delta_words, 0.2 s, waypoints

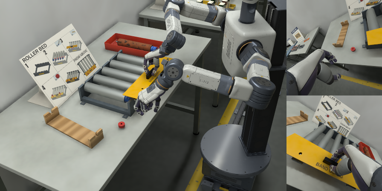R -11 901 1375, -13 98 -12, -88 -6 48, 9, tips 15 34 124, 24 58 125, 6 58 125, -10 43 56, -22 41 51. L -23 863 1033, 0 100 0, 99 0 13, 42, tips 15 -18 124, 24 -75 126, 6 -75 125, -10 -40 66, -21 -39 60. Base. Camera 1032, -3 60 80, 100 5 0

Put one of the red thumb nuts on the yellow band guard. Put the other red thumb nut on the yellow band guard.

R down 4 close 9t501514495i498493498m499492496r500500500l500500500 L right 0 tipaway 0 open 1t500500500i500500500m500500500r500500500l500500500 B500500500
